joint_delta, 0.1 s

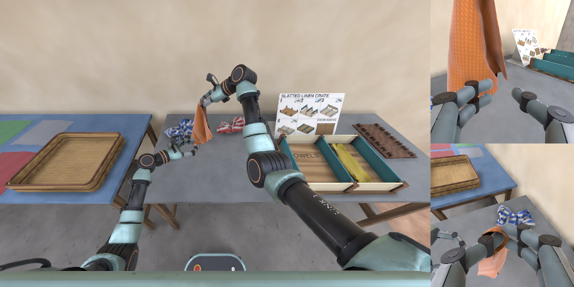R joints 58 -16 61 28 -85 38, 720 57 361, 37 67 -65, 91 -39 11, 0, tips 0 -6 142, 12 8 144, -12 9 145. L joints 8 7 92 75 -53 22, 612 106 191, 64 -74 -20, -76 -65 0, 26, tips 0 22 146, 12 -21 146, -12 -21 147. Torso joints 752. Base. Head 0 48. Camera 131 0 733, 67 0 -74, 0 -100 0

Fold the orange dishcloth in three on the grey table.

R526498447506527487500t500520488i500483492m500481490 L486485523473531522499i500500500m500500500 B500500500
